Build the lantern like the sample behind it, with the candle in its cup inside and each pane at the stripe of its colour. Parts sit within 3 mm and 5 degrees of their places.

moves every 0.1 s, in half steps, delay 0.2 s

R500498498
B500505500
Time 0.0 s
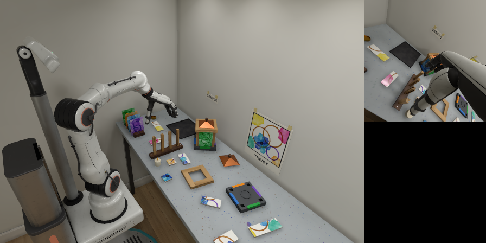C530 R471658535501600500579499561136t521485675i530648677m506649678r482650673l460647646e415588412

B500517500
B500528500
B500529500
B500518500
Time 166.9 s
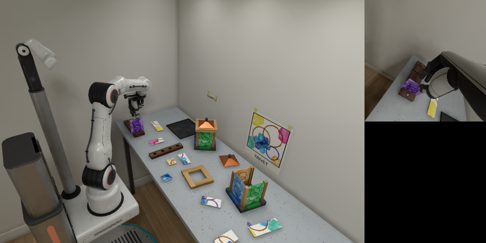C530 R423684589501600501446500584015t521548677i534585678m509585678r486557594l470555585e420594466

hold
R501498496
hold
R501498496
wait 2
R500510498
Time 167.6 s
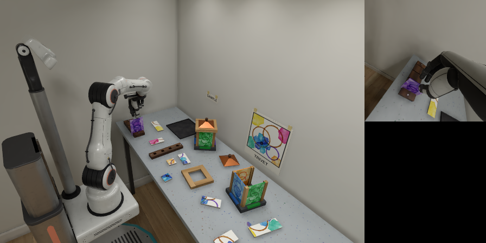C530 R423684588500600501446500584015t521548677i534585678m509585678r486557594l470555585e420594466

R500522498
R500530498
R501530496t500503500i500497500m500496500
R501524496t500506500i500494500m500494500
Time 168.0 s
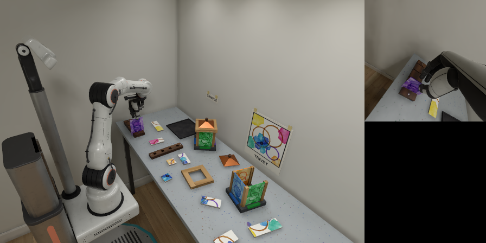C530 R423687589500600501446500584015t521548677i534585678m509585678r486557594l470555585e421594467

R500514498m500494500
Rt500505500i500494500m500494500
Rt500505500i500494500m500494500
Rt500505500i500495500
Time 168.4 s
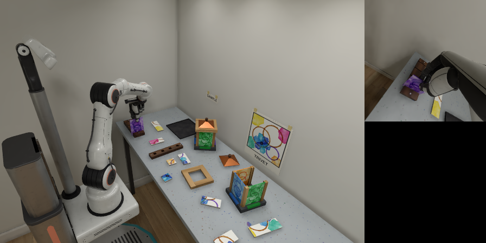C530 R423692589500600501446500584004t521554677i534579678m509579678r486557594l470555585e421595468

Rt501504499i499498499m500498499
Rt501510496i498497498m499496497r500500497l500501497
Rt502515494i498494497m499494496r500500496l501501496
Rt502515494m499493496r500500496
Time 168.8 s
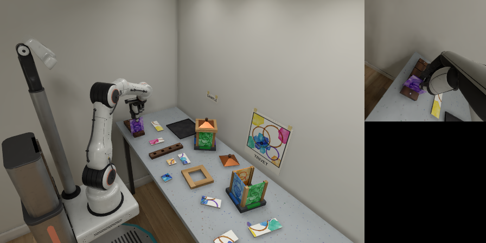C530 R423692589500600501446500584000t521555677i534576679m509576679r486557594l470555585e421595468

Rt502515495i498492497m500492496r500500496l501501496
R500496498r500500496
R500476498r500501496l501501497
R501452496r500501496l500501497
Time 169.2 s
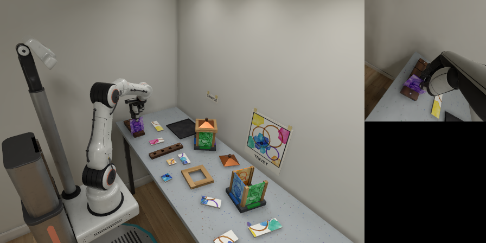C530 R423692589500600501446500584000t521556676i533576678m509575678r486557588l470557580e421595468

R503422494500506500500
R510402490500514498500r500501496l500501497
R524398480500520498500
R538404468500522500500r499501497l500501497
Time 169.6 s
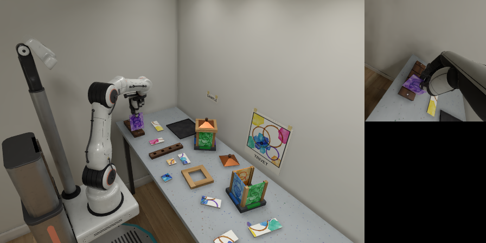C530 R424680588500600501449499586000t521556676i533576678m510575678r486558584l470558576e420593465

R553416454500522500500
R566426447500524498500r499502498
R573442440498524498500
R578452436498524500500
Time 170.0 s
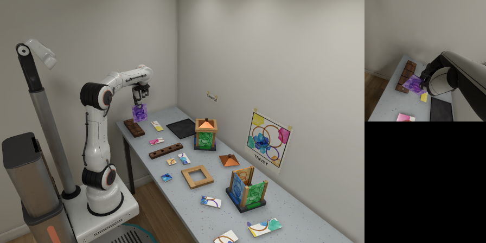C530 R433660580501600502464499593000t521556676i533576678m510575678r486559581l469559573e418590453

R580462435498522500500
R583468433498522498500
R585474430498524498500
R587478430498524498500
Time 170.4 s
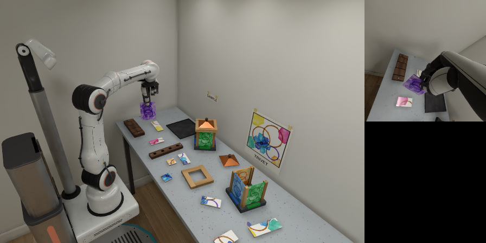C530 R451650567501600502482498598000t521556676i533576678m510575678r485560580l469559573e416588442

R587484430498522498500
R587488430498522498500
R589488430498524498500
R589492430498524498500t501515495i499493497r500501499
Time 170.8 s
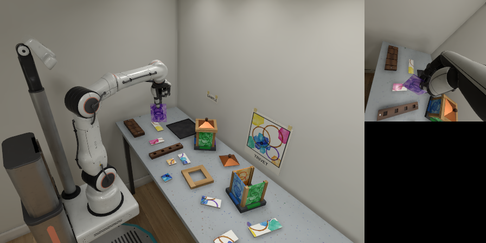C530 R470646552502600502500498600000t521556676i533576678m510575678r485560580l469559573e413587435

R588496428498524498500
R588498428498524498500
R587498430498524498500
R587500430498522498500
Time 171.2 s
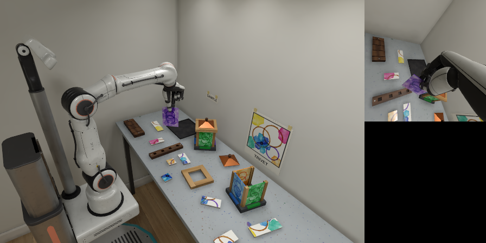C530 R489644536503600502518497598000t521556676i534576678m510575678r486561580l469559572e410587432

R589502430498522498500
R592502429500524498500
R587502432500524498500
R590502428498524498500
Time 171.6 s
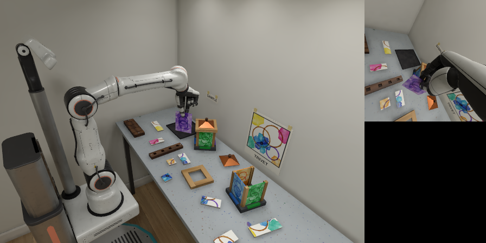C530 R508644521503600502535497594000t521556676i534576678m510575678r486561580l469559572e411587433

R587504430498524498500
R587504432498524498500
R589502430500524498500
R590502428500524498500
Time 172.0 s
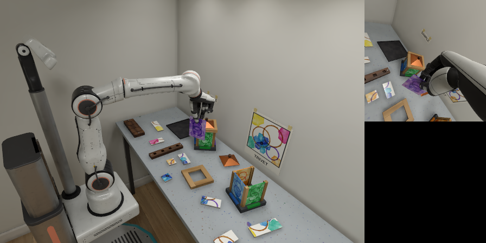C530 R527644506504600502552496586000t521556676i534576678m510575678r486561580l469559572e416587435

R588504428500524498500
R585504432498524498500i499494498
R587502432499524496500
R587502432501524496500
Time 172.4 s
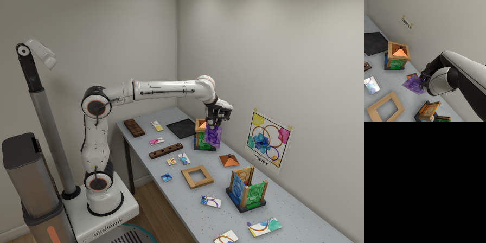C530 R547645490504600503566495575000t521556676i534576678m510575678r486561580l469559572e425588437

R587502430500524498500
R587502430500524498500
R587502432501524496500
R585504432501524496500
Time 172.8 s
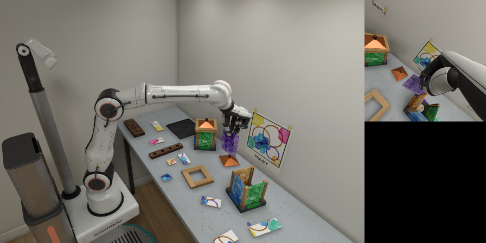C530 R566645475505600503579495561000t521556676i535576678m510575678r486561580l469559572e436591437

R587506430500524498500
R585510432500522498500
R580518439501522496500
R568528447501520496500
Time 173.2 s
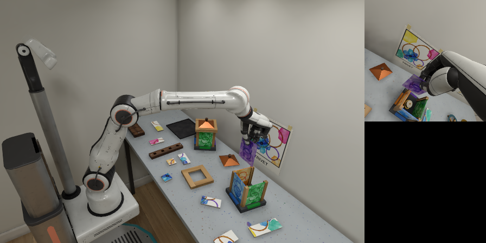C530 R585646460505600503588494546000t521556676i535576678m510575678r486561580l469559572e450596435

R542530467498516498500
R519528485498510498500
R504516499
hold
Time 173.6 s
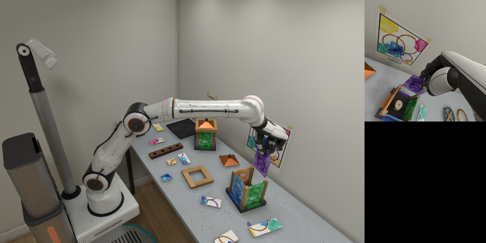C530 R598652450505600503594494534000t521556676i535576678m510575678r486561580l469559572e462603433

hold
hold
hold
R496496501
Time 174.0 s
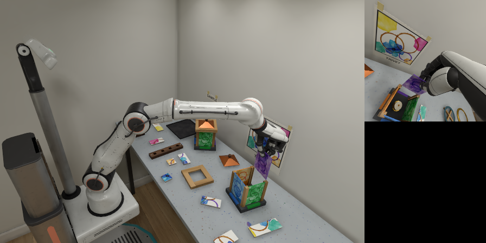C530 R598654450507600502594493534000t521556676i535576678m510575678r486561580l469559572e462603433

R493496503
hold
hold
hold
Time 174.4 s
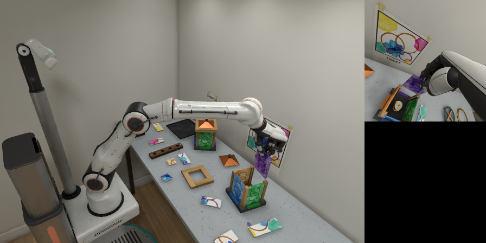C530 R598654450507600502594493534000t521556676i535576678m510575678r486561580l469559572e461602434

hold
R498500500498498500500
R498502500
R498502502500496500500
R496504501
R496506499
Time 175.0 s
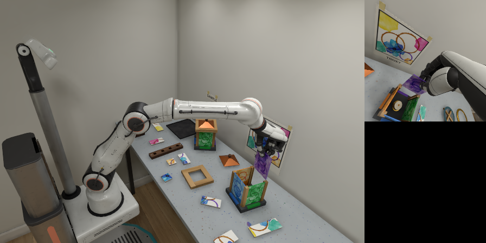C530 R598654450507600501594493534000t521556676i535576678m510575678r486561580l469559572e461602434

R496506499
R498506500
R498506500
R498506500
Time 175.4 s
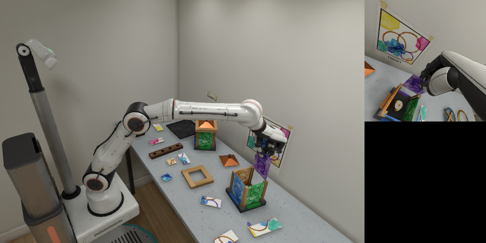C530 R598656450507600502593493536000t521556676i535576678m510575678r486561580l469559572e462602434

R496504499
hold
R496498499498500500500
hold
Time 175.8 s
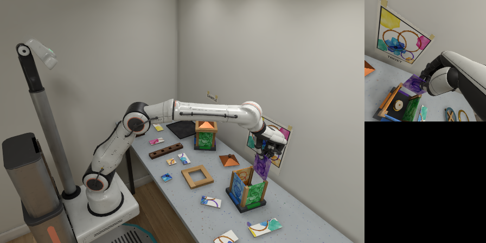C530 R598658450507600502593493536000t521556676i535576678m510575678r486561580l469559572e461602434

hold
R498514500
R498536500
R498564500
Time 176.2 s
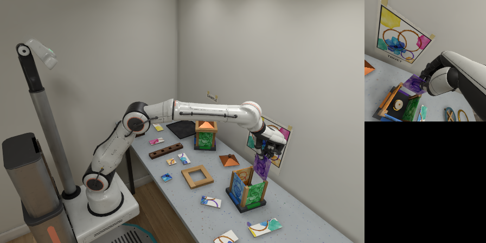C530 R598658450507600501593494536000t521556676i535576678m510575678r486561580l469559572e461602434

R496580499
R496584499
R496574499
R498552500
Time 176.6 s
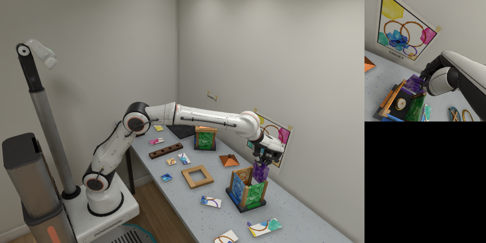C530 R598671450506600501593494536000t521556676i535576678m510575678r486561580l469559572e462602434

R498534500
R496522499
R496516499t502511496i498495498m499494497
R498508502t501504499i499498500m500498499
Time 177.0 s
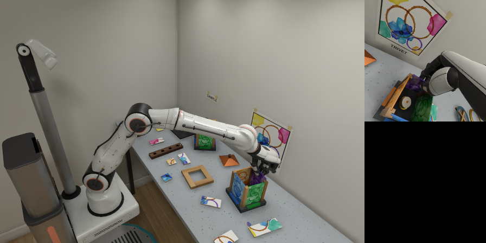C530 R598684450506600501593494536000t521556676i535576678m510575678r486561580l469559572e463603434

R498500502500498500500t500499500i500501500m500501500
Rt500499500i501501500m500501500
Rt500498500i500502500m500502500
Rt500498500i500503500m500502500
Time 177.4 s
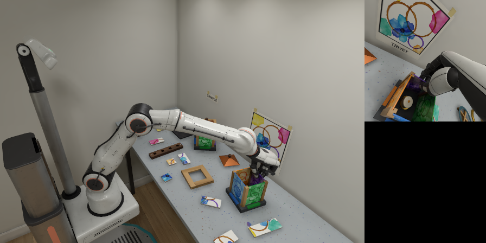C530 R598687450506600501593494537000t521555677i534576678m510576678r486561580l469559572e464604434

Rt500494500i500506500m500507500r500499502l500499502
Ri500506500m500507500l500499504
Rr500497508l500498504
R498496500t500499500i499502500m499502500r500498506l501498508
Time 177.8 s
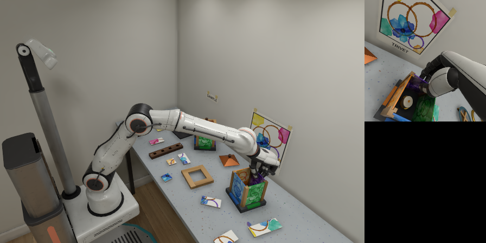C530 R598687450506600501593494537010t521551677i535581678m510582678r486560581l469559574e464604434

R498480500r500499504
R498458500t500499500i500501500r500500503l500501504
R496428499500508500500t500493500i500507500m500506500r500500503l501500503
R494406501500520500500t500488500i500512500m500512500
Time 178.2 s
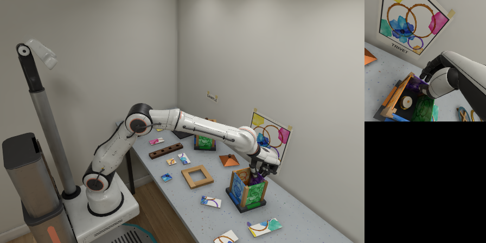C530 R598684450506600501593494537015t521548677i534585678m509585678r486558587l469556582e463604434

R477402506502532502500t500486500i500514500m500514500r500500503
R456410511502542502500r500500503l501499501
R430442518500546502500
R408482525500546502500r500499502
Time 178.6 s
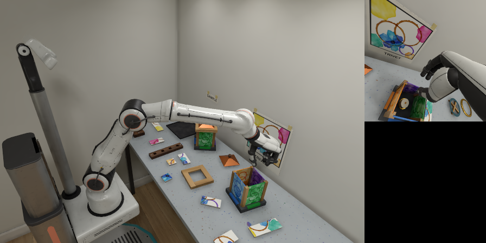C530 R595665451506600502598494519041t521536677i534598678m509598678r486558591l470556584e458600435

R402520526499546504500
R403540524499546504500
R408556525499546506500
R408564525499548506500
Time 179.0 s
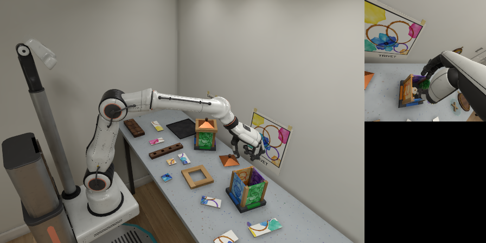C530 R576663456506600501598494483046t521533677i534600678m509600678r486557594l470555585e439592438

R411568523499548506500
R411572523499548506500
R413574521499548506500
R417578522499548506500
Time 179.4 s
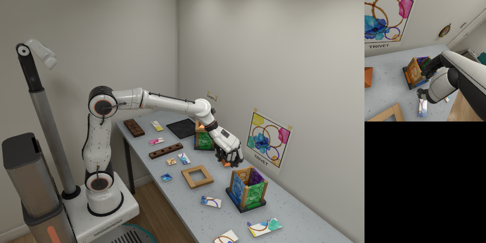C530 R557677462505600501586497449046t521533677i534600678m509600678r486557594l470555585e429589439

R421584521499548506500
R428588518499548506500
R441586514499544506500
R458578509499536506500
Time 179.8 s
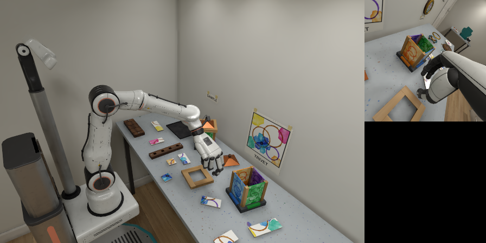C530 R540693466504600500562498422046t521533677i534600678m509600678r486557594l470555585e429589443

R475560504501526506500
R487538502501516504500
R494518499500508502500
hold
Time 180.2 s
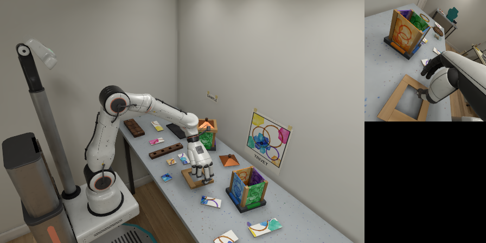C530 R532708468501600500541499409046t521533677i534600678m509600678r486557594l470555585e436592449

hold
hold
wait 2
R500500498
hold
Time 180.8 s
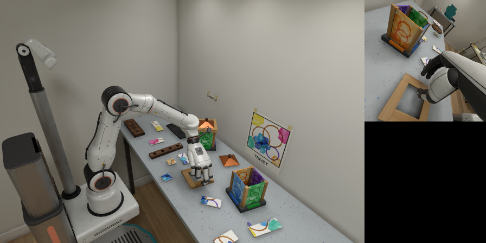C530 R532710468501600500539499408046t521533677i534600678m509600678r486557594l470555585e438593450

hold
hold
R500518500t500504500i500496500m500496500
R500536500t500505500i500495500m500495500
R498536498t500505500i500494500m500495500
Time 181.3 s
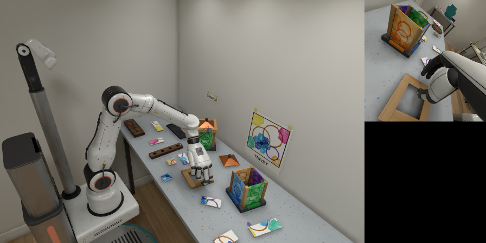C530 R532710468501600500539499408046t521533677i534600678m509600678r486557594l470555585e438593450

R498524498t500504500i500494500m500494500
R498512500t500504500i500494500m500495500
Rt500504500i500494500m500494500
Rt500504500i500494500m500494500
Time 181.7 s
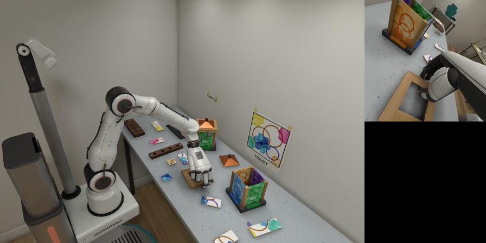C530 R532717468501600500539499408034t521538677i534594678m509594678r486557594l470555585e442594452

Rt500504500i500494500m500494500
R498500498t500503499i499498499m500498499
Rt501511497i499496498m500497497r500501497l500501497
Rt502518495i498493497m500494496r500500496l501500496
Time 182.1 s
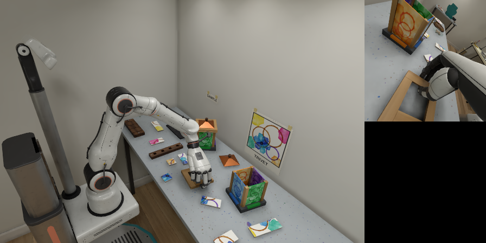C530 R532718468501600500539499408026t521540677i534588679m509588679r486557594l470555585e442595452

Rt502519494i499491497m500492496r500500496l501501496
R500494500r500500496l501501496
R500476500t501518495m499491497r500500496l501501496
R500454498500498500500r500501496
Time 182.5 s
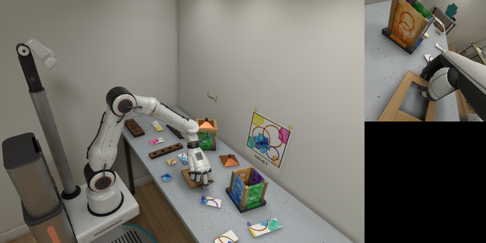C530 R532718468501600500539499408024t521543676i534588678m509588677r486557590l470556581e442595452

R502428498502482500500r500501496l500501497
R509408497502466502500t502518495m500492497r500501496l500501497
R519398493500456502500
R534400490500452500500r499501497l500501497
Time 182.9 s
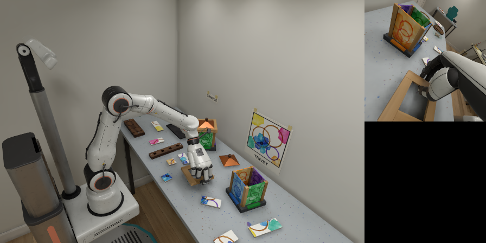C530 R532709468501600500544500410024t521542676i534587678m509587678r486558585l470557577e437592449

R549414484500452500500
R566424481500450500500
R579438479502450500500r500502499l500501499
R590450475502450498500
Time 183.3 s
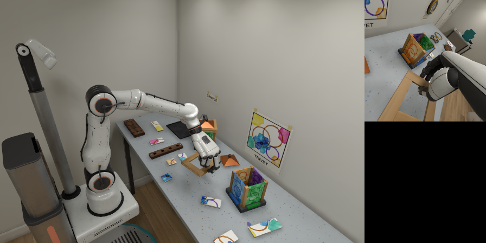C530 R540688466500600499573500432024t521542676i534587678m509587678r486558581l469559573e426589441

R596464474502450498500
R600474475502450498500r499502499
R598482474500452498500
R596486472501454496500
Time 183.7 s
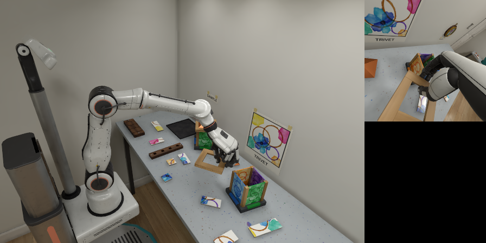C530 R558677461498600499593501464024t521542676i534587678m509587677r486560580l469560572e430589439

R592490473503456496500
R590492475505458497500
R585500478505460497500
R583512478502460498500
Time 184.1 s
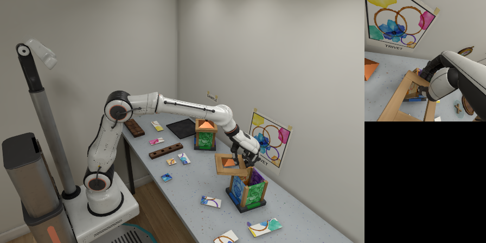C530 R580673455498600498600502500024t521542676i534587678m509587677r485561579l469560572e446594438

R566522483502464498500
R536528492504476499500
R511520498502488498500
R500510500502496498500
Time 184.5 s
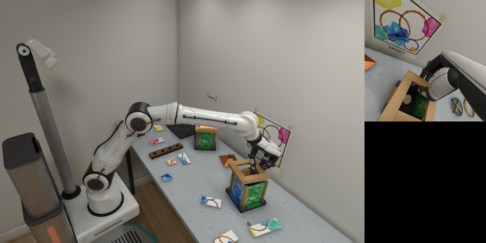C530 R597675451498600497596502530024t521542676i534587678m509587677r485561579l469560572e465604435

R498502502
hold
hold
hold
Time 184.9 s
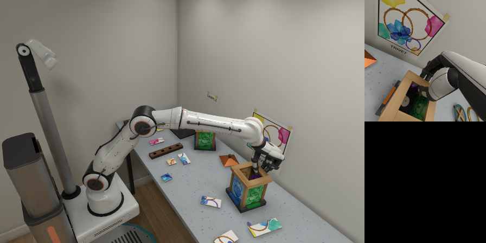C530 R599678450499600499594501535024t521542676i534587678m509587677r485561579l469560572e467606434

hold
R496498501
hold
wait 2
R498502502
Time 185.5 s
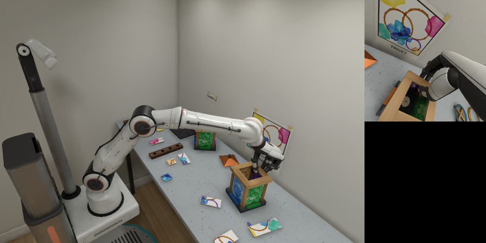C530 R599678451499600499594501535024t521542676i534587678m509587677r485561579l469560572e467606434

R496506501500500498500
R496508499
R496506499
R498506500
R498506500
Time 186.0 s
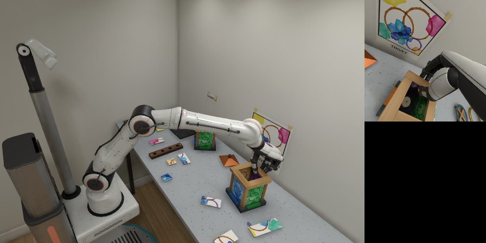C530 R599680451500600499594500535024t521542676i534587678m509587677r485561579l469560572e466606434

R498502500
R496500499
hold
hold
